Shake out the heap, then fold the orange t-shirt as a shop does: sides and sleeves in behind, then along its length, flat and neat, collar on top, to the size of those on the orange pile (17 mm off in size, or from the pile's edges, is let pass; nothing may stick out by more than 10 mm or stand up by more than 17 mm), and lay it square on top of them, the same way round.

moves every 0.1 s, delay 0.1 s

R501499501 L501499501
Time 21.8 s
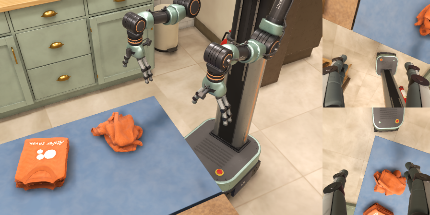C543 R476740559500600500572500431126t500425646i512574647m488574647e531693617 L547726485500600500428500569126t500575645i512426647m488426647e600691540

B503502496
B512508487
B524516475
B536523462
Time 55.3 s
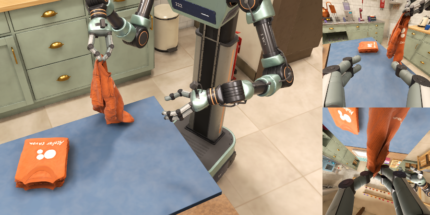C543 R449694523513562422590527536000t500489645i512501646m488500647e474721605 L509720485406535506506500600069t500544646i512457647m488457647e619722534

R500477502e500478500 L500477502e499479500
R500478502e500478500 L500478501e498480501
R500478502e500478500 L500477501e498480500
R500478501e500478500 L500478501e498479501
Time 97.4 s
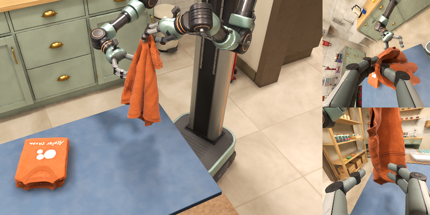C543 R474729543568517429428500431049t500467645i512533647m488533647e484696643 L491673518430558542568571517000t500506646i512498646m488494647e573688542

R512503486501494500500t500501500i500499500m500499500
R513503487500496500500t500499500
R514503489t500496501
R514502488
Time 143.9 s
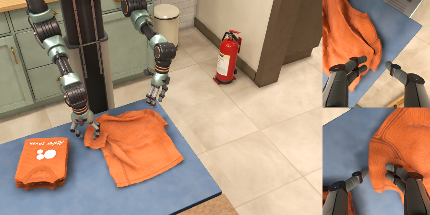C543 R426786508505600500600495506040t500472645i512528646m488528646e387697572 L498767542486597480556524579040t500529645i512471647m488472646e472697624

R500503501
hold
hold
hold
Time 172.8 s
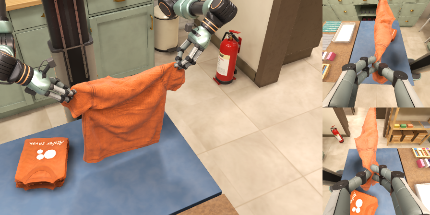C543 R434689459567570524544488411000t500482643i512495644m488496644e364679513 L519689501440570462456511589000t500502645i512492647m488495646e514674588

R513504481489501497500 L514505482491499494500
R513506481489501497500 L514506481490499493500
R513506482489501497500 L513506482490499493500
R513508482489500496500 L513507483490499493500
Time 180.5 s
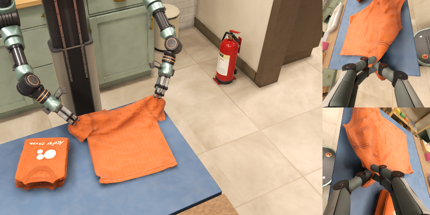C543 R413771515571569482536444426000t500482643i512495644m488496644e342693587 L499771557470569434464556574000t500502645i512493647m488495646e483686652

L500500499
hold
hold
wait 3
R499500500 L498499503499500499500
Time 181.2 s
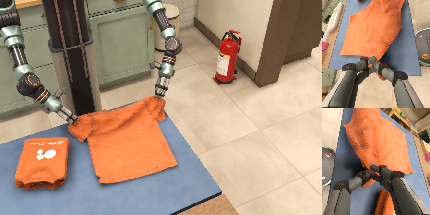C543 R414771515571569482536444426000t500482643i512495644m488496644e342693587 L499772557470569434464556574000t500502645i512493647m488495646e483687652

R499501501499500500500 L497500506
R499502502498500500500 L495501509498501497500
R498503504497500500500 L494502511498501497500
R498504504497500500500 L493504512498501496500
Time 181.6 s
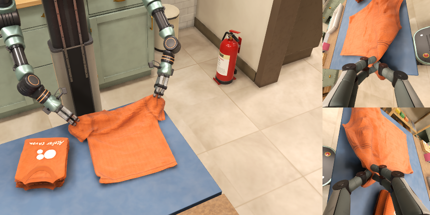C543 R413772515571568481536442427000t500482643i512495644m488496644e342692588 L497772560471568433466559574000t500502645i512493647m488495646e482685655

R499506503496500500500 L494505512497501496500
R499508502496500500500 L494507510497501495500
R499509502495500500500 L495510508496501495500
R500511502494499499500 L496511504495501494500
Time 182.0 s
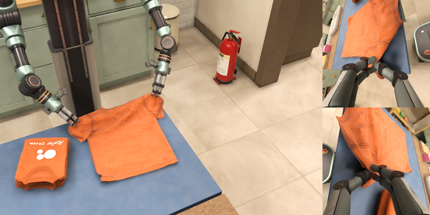C543 R413775516571567477536438431000t500482643i512495644m488496644e343692589 L495775564475567430471564571000t500502645i512493647m488495646e478685657

R501511501493500499500 L498511502495501493500
R501512500493500499500 L499512500495502493500
R501512500493500499500 L499513500495502493500
R501511500494500500500 L499511500496501494500
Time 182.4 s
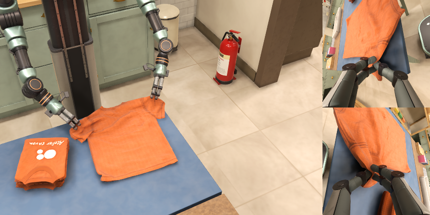C543 R414781516572563471536430438000t500482643i512495644m488496644e345693588 L495781564479563426479571567000t500502645i512493647m488495646e476687654

R500508500496500500500 L499507500497500496500
hold
R499501500 L500501500
hold
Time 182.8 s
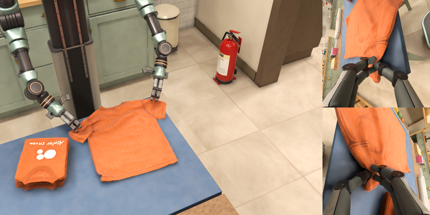C543 R414783516572562468536428440000t500482643i512495644m488496644e346693588 L495783564482562424482574565000t500502645i512493647m488495646e474688653

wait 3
L499499500
hold
R499500501
R498500503 L500499499
R496500506 L501499498
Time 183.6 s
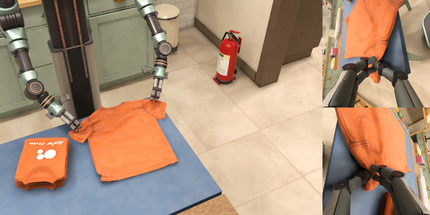C543 R414783516572562469536428440000t500482643i512495644m488496644e346693588 L495783564481562424481574565000t500502645i512493647m488495646e474688653

R494499508499500500500 L501500497
R493499510 L501500497
R493499510 L501500497
R494500508 L501499498
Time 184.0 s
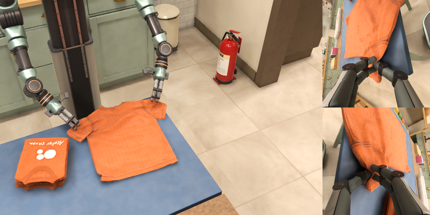C543 R411783520572562468536428441000t500482643i512495644m488496644e344692591 L496783563481562424481574565000t500502645i512493647m488495646e475688651

R495500506
R497500503 L500500499
hold
hold
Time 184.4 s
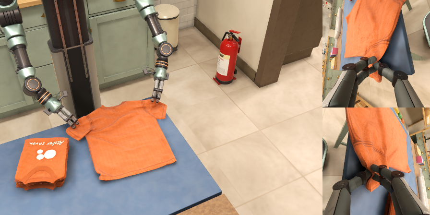C543 R410783522572562468536428441000t500482643i512495644m488496644e343691592 L496783562481562424482574565000t500502645i512493647m488495646e475689651

R499499500
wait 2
Lm500520489
Rt500518492i500491494m500490493 Lt500480486i500517491m500514492
Rt500506498i500510500m500509499 Lt500501496i500500497m500498498
Rt500495502i500521502m500520502 Lt500519500i500486500m500484501
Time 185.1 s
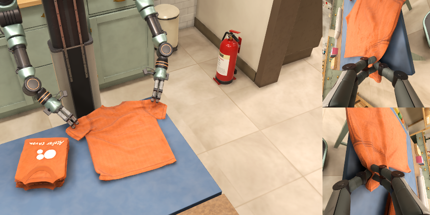C543 R410783522572562468536428441000t500484643i512498644m488498644e343691592 L496783562481562424482574565000t500503645i512493646m488495645e475689651

Rt500491503i500526503m500526503 Lt500523501i500483501m500480502
Rt500489503i500524502m500524502 Lt500521502i500483502m500481502
Rt500495501i500513501m500513501 Lt500510500i500492500m500491500
Ri500504500m500504500 Lt500503500i500498500m500498500
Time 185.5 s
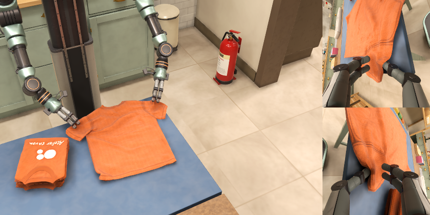C543 R410783522572562468536428441031t500476645i512524646m488524647e343691592 L496783562481562424482574565031t500523645i512476647m488475647e475689651

R500500501500500501500 Lt500503501
hold
Rt500498501
Rt500497501 Lt500504501
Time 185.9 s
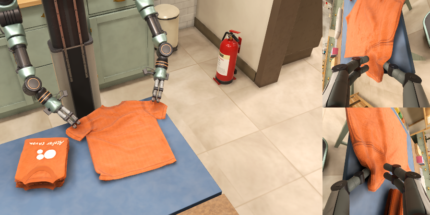C543 R410783522571562468536428441031t500476645i512524646m488524647e343691592 L496783562482562424482574565030t500523645i512476647m488476647e475689651

hold
R499500500 Lt500505501
R496498502 L501497504
R492495504 L502494509
R487489506t500497501 L503489514t500505501
R483484507t500499500 L505484518t500501501
R484480505501501501500t500501499 L504480515501499500500t500498500
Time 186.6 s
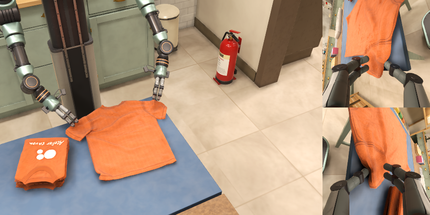C543 R405779524571563468537428441034t500473646i512524646m488524647e338689596 L497779567481562424482574565035t500528646i512476647m488476647e477685657

R487476501502502502500 L503476510504498500500
R491474495504503504500 L501474503506496501500
R494474492505504506500 L501474498508495501500
R496473489506505508500 L502473493510494501500t500499500
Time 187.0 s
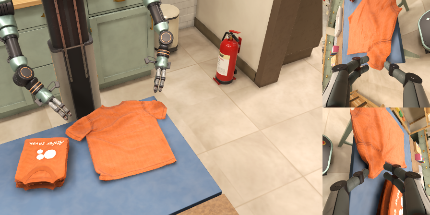C543 R401770524567567469538432437033t500475645i512524646m488524647e333685600 L498771570484567427479569569033t500526646i512476647m488476647e480678666

R497473489506506508500 L503472491510494501500
R498474487506506507500 L504473490509493501500
R500476487505505507500 L505475489509494501500
R502476485505504507500 L505476486509494501500
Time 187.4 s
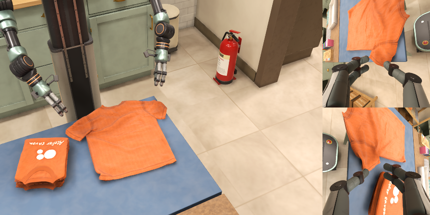C543 R400758518556577470540443428033t500475645i512524646m488524647e333684602 L500758566489577437471558576032t500525646i512476647m488476647e484674669

R504477483505504506500 L506477484508494501500
R506478482505504505500 L506478483507495501500
R507479482504504505500 L506478482507495501500
R508479481504504505500 L505479481507496501500
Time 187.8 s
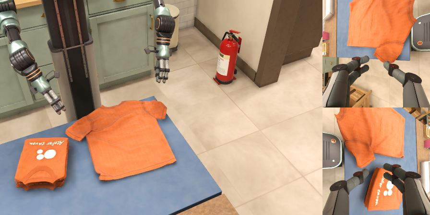C543 R401751512549583472540451423033t500475645i512524646m488524647e339688598 L502750561492583444466550579032t500525646i512476647m488476647e488676665

R509481481504503505500 L505481481506496501500
R508484483503502504500 L504484484505497500500
R507488488502502503500 L503488487504497500500
R504493494 L501493493
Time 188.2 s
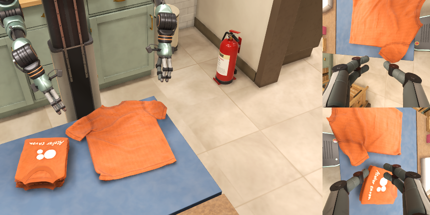C543 R405743505542587474540457419033t500475645i512524646m488524647e347692592 L504743554494587451461543581032t500525646i512476647m488476647e489681658

R501497498
hold
hold
L499499501
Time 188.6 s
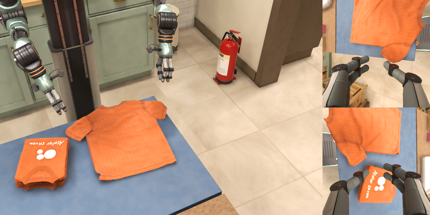C543 R405742504541587474539458418033t500475645i512524646m488524647e348692591 L505742553495588452460542581032t500525646i512476647m488476647e489681657

hold
hold
R499501500
L499499500
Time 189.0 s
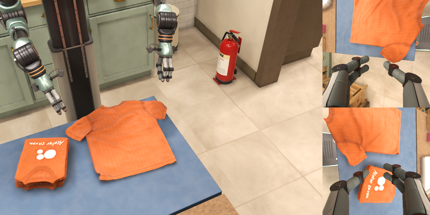C543 R406742504541587474539458418033t500475645i512524646m488524647e348692591 L505742553495588452460542581032t500525646i512476647m488476647e489681657

hold
hold
hold
B500505500
B499515500
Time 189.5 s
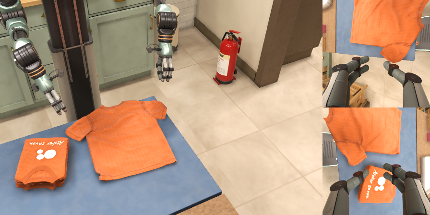C543 R405743504541587474539457418033t500475645i512524646m488524647e348692591 L505742553495588452460542581032t500525646i512476647m488476647e490681658

B497528500
B496540500
B495551500
B494559500
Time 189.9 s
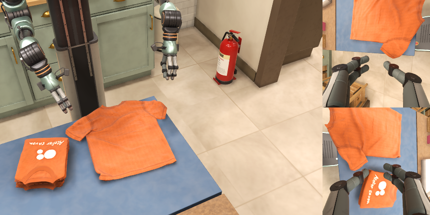C543 R415743510542587475539458418033t500475645i512524646m488524647e361692599 L514742558495588452460542581032t500525646i512476647m488476647e503681665

B493565500
B493568500
B494567500
B494564500
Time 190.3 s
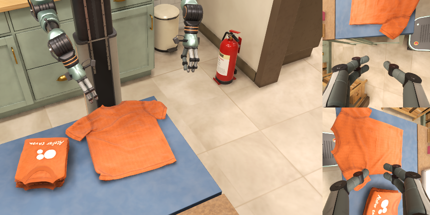C543 R439743525541587474539457418033t500475645i512524646m488524647e385692614 L539742573495587452460542581032t500525646i512476647m488476647e526681680

B494560500
B495553500
B496543500
B497533500
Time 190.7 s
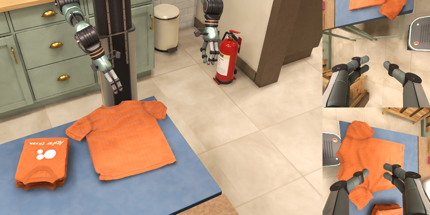C543 R460743538541587474539457419033t500475645i512524646m488524647e404692625 L560743586494587452460542581032t500525646i512476647m488476647e545681691

B498520500
hold
B500503496
B500504490
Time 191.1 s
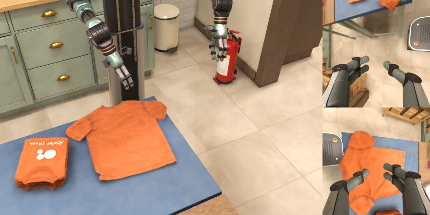C543 R466743541541587474539457419033t500475645i512524646m488524647e408692628 L566742590494587452460542581032t500525646i512476647m488476647e549682694

B500509482
B500513476
B500516469
B501519463
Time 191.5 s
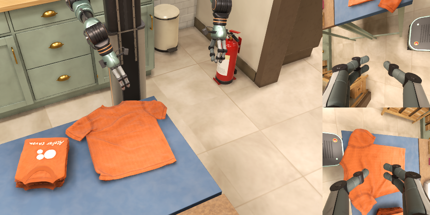C543 R463743543540587472534458416033t500475645i512524646m488524647e412692634 L566742585492588452466542584032t500525646i512476647m488476647e557681690

B501523455
B501525450
B501527444
B502530438
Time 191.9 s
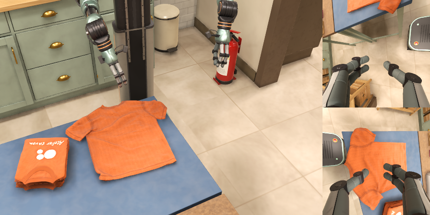C543 R459743547536587467523457413033t500475645i512524646m488524647e420692645 L566742576486588454476542587032t500525646i512476647m488476647e572681680

B502534433
B502535430
B503537425
B503539420
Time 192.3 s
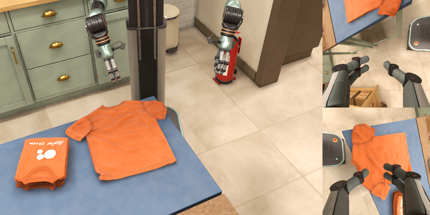C543 R453743556527587460503457410033t500475645i512524646m488524647e436692659 L564742560476587458496542590032t500525646i512476647m488476647e592681662

B503540419
B503541416
B504543414
B504543413
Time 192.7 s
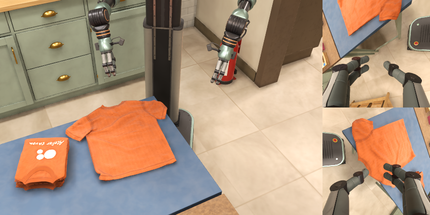C543 R449743565518587455484457411033t500475645i512524646m488524647e456692670 L558742546468587464515542589032t500525646i512476647m488476647e609681636

B504544412
B503544410
B503543412
B503542413
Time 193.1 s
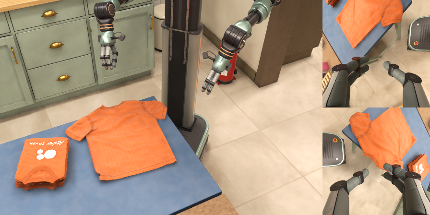C543 R448743577506587452462457418033t500475645i512524646m488524647e481692677 L548742531459587474538542582032t500525646i512476647m488476647e620681605

B504542415
B503541418
B503541417
B503539420
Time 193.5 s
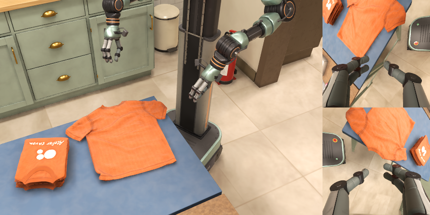C543 R449743590493587452441457431033t500475645i512524646m488524647e505692678 L533742518454588485558542569032t500525646i512476647m488476647e623681575

B503537424
B502534431
B502532435
B502530440
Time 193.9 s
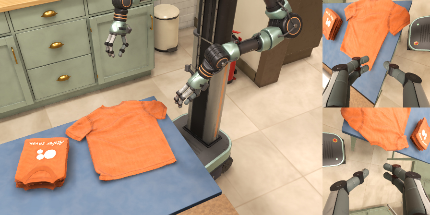C543 R452743599483587454428457445033t500475645i512524646m488524647e526692673 L520742512452587496572542556032t500525646i512476647m488476647e619681548

B502527445
B501525450
B501522456
B500518463
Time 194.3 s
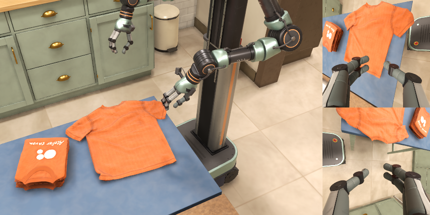C543 R455743604477587457422457455033t500475645i512524646m488524647e539692667 L511742509452588502578542546032t500525646i512476647m488476647e613681530

B500515469
B500511477
B500508484
B500504491
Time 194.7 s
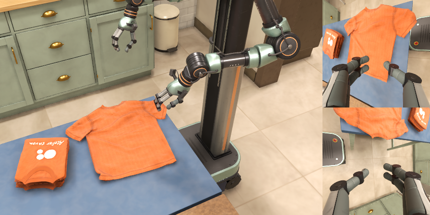C543 R457743607474587459418457462033t500475645i512524646m488524647e545692664 L505742508452587506582542539032t500525646i512476647m488476647e609681522

B501504497
B503512499
B505525500
B507538500
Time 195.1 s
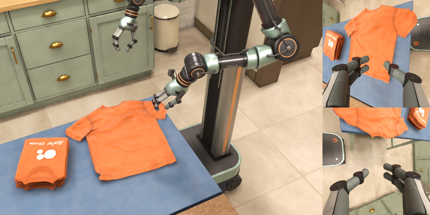C543 R458743607474587459418457463033t500475645i512524646m488524647e547692659 L504742506452588506582542538032t500525646i512476647m488476647e610681517

B510549501
B512558500
B513564500
B513565500
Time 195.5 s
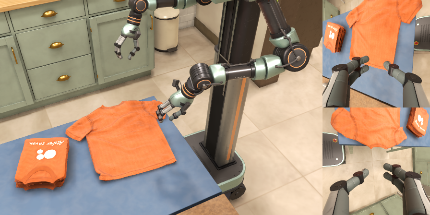C543 R463743585473587459418457462033t500475645i512524646m488524647e552692637 L510742484452588506582542538032t500525646i512476647m488476647e615681494

B512561500
B511555500
B509546500
B507536500
